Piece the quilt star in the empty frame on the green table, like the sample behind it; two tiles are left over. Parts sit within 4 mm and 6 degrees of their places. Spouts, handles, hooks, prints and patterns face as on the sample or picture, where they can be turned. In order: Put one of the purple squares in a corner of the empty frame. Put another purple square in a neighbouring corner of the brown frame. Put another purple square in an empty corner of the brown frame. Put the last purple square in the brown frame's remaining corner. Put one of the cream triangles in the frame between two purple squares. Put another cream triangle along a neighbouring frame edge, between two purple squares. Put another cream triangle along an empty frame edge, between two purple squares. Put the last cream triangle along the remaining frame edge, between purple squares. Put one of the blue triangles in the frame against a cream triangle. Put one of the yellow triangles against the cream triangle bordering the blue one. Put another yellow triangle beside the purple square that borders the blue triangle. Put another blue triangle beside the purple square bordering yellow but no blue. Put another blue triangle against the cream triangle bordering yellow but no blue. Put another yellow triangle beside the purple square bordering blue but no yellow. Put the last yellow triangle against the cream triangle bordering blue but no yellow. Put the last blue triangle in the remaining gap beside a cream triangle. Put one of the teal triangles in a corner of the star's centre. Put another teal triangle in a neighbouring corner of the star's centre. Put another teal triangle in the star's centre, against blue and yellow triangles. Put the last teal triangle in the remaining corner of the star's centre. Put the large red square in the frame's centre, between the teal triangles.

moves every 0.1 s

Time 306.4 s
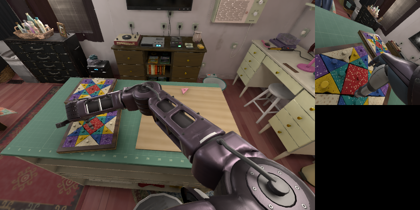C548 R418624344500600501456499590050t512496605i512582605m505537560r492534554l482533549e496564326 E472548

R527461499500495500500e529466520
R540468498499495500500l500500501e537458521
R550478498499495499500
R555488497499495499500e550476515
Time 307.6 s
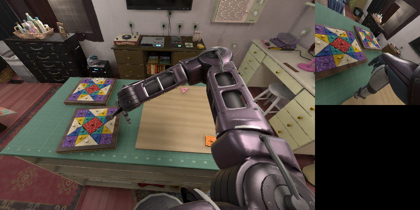C548 R464607340500600501442500581052t512495604i512583605m505537562r492534555l482533550e542545338 E472548

R502502502
hold
hold
hold
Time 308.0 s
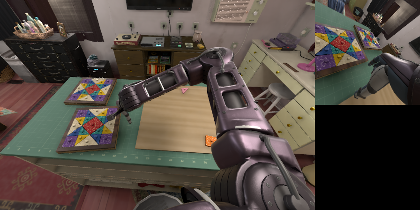C548 R465607341500600500442500581052t512495604i512583605m505537562r492534555l482533550e543545338 E472548

hold
hold
hold
hold
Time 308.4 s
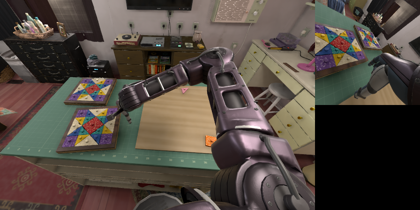C548 R465607341500600500442500581052t512495604i512583605m505537562r492534555l482533550e543545338 E472548

hold
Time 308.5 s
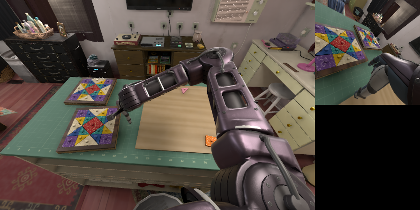C548 R465607341500600500442500581052t512495604i512583605m505537562r492534555l482533550e543545338 E472548

hold
hold
hold
hold
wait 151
done
